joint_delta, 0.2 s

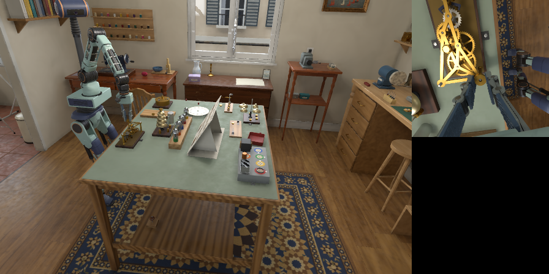R joints 22 28 -10 112 7 41 47, 417 -226 118, 0 0 -100, -99 -12 0, 23. Torso joints 421. Base. Camera 1183 -1716 890, -12 86 -50, 99 15 2

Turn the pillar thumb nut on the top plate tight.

R443505431502544502727491 B500500500
